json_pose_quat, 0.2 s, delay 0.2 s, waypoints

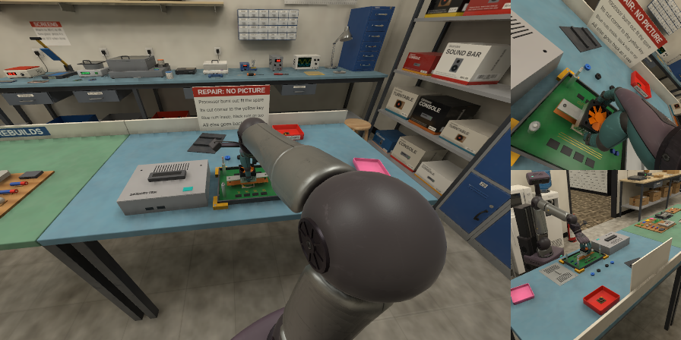R 519 -73 925, -2 -3 -100, 96 -28 -1, 50, tips 15 14 124, 24 80 125, 6 80 125, -10 43 55, -22 42 51. Base. Head -24 37. Camera 21 118 1341, 73 -32 -60, -41 -91 0
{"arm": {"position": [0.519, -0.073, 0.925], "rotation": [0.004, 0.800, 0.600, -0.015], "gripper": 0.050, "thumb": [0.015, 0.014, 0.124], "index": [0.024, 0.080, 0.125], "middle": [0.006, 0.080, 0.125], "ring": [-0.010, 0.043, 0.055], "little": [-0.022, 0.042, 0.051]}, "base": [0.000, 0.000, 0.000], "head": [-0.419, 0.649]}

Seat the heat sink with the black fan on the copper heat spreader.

{"arm": {"rotation": [0.004, 0.810, 0.586, -0.016], "gripper": 0.036, "thumb": [0.017, 0.041, 0.119], "index": [0.023, 0.066, 0.123], "middle": [0.005, 0.065, 0.121], "ring": [-0.011, 0.044, 0.055]}, "base": [0.000, -0.001, 0.000]}
